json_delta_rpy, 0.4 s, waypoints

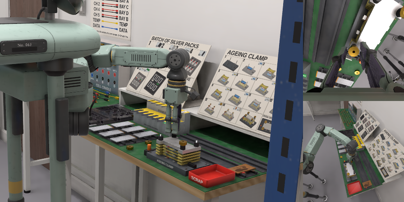R 635 -29 914, 0 0 -100, -93 -37 0, 33. Base. Camera -547 -1298 1424, 63 74 -23, 77 -64 4

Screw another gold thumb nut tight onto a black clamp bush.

{"arm": {"position": {"x": 0.0, "y": 0.6, "z": 0.0}, "rotation": {"roll": 0.0, "pitch": 0.0, "yaw": 56.2}}, "base": {"forward": 0.2, "left": -0.3, "turn_left": 0.0}}
